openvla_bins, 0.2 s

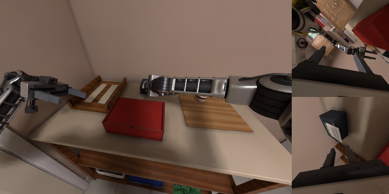R 9 -62 589, -30 -6 95, -9 100 4, 33. L -253 0 332, 96 27 -10, 15 -15 98, 90. Base. Head 10 38. Camera 436, 0 -79 -61

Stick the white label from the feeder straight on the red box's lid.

130 127 144 128 128 128 76 128 128 128 128 128 128 209 128 128 128 128 128
